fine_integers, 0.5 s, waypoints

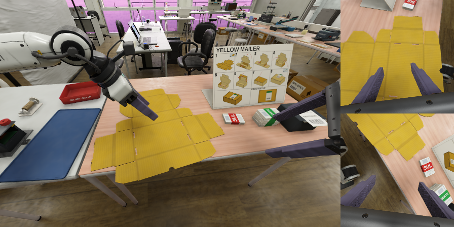R 351 -286 973, 34 18 -92, 83 -52 21, 110. L 478 76 944, 23 -45 -87, -87 -49 2, 70. Base. Head 0 44. Camera 152 0 1241, 72 0 -70, 0 -100 0
35150,-28624,97281,26551,15236,6134,11000,47802,7626,94403,24109,-14043,6291,6982,0,0,0,19,7696

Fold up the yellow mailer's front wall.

33869,-12471,91903,23595,23375,5927,11000,47806,7633,94347,24124,-14044,6280,6982,1,2,5,24,7695
